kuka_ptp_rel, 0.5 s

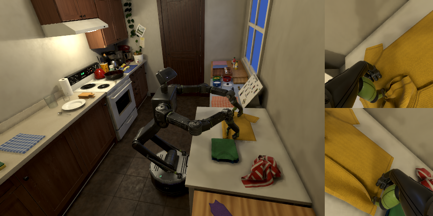R joints 85 32 -85 78 70 -78 50, 585 -155 849, -28 1 -96, 96 -3 -28, 29, tips 15 25 124, 21 69 125, 4 69 125, -12 69 122, -28 72 109. L joints 84 23 -82 58 67 -71 37, 657 153 847, -19 0 -98, -98 1 19, 29, tips 15 -25 124, 21 -69 125, 4 -69 125, -12 -70 122, -28 -72 109. Torso joints 324. Base. Camera 418 -1351 1795, -27 83 -49, 96 24 -11

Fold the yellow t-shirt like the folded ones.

R: PTP_REL {A1 -0.91, A2 2.51, A3 -0.49, A4 5.59, A5 -7.05, A6 4.36, A7 4.83}
R: GRIP(36.6)
R: SET_thumb({thumb_x -0.1, thumb_y -2.9, thumb_z 0.0})
R: SET_index({index_x 0.1, index_y 2.6, index_z 0.1})
R: SET_middle({middle_x 0.0, middle_y 2.3, middle_z 0.1})
R: SET_ring({ring_x 0.0, ring_y 2.4, ring_z 0.0})
R: SET_little({little_x 0.0, little_y 1.8, little_z 0.0})
L: PTP_REL {A1 -0.62, A2 1.32, A3 -0.30, A4 2.77, A5 -3.21, A6 3.09, A7 2.58}
L: GRIP(36.3)
L: SET_thumb({thumb_x -0.1, thumb_y 2.8, thumb_z 0.1})
L: SET_index({index_x -0.2, index_y -2.1, index_z 0.0})
L: SET_middle({middle_x 0.0, middle_y -2.3, middle_z 0.0})
L: SET_ring({ring_x 0.0, ring_y -2.0, ring_z 0.0})
L: SET_little({little_x 0.0, little_y -1.9, little_z 0.0})
